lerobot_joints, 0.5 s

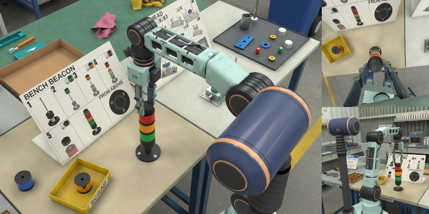R joints -15 8 2 83 0 88 172, 448 128 257, 0 0 -100, 42 -91 0, 47. Torso joints 236. Base. Camera -315 522 1100, 61 -36 -71, -51 -86 0
{"j1.pos": -15.3, "j2.pos": 8.3, "j3.pos": 2.0, "j4.pos": 83.2, "j5.pos": -0.3, "j6.pos": 88.4, "j7.pos": 172.5, "grip.pos": 34, "t1.pos": 235.8, "forward.pos": 0.0, "left.pos": 0.0, "turn_left.pos": 0.0}

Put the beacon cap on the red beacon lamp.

{"j1.pos": -53.6, "j2.pos": 11.0, "j3.pos": -43.6, "j4.pos": 83.5, "j5.pos": 7.6, "j6.pos": 88.7, "j7.pos": 171.9, "grip.pos": 26, "t1.pos": 235.1, "forward.pos": -0.1, "left.pos": -0.1, "turn_left.pos": 0.0}
